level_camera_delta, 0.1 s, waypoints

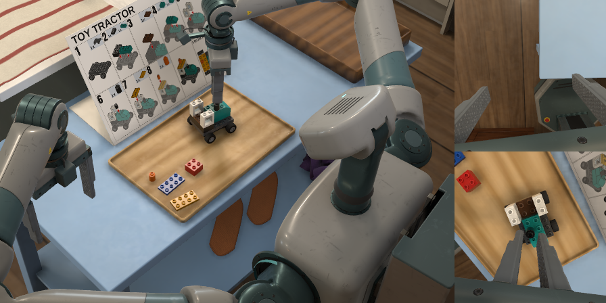R 13 1230 1312, 0 100 0, -11 0 99, 21. L -280 1110 841, 0 100 0, 61 0 79, 128. Camera 1358, 2 74 67, 100 -3 0

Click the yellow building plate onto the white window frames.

R481492438500486500500 L500500499500500500500
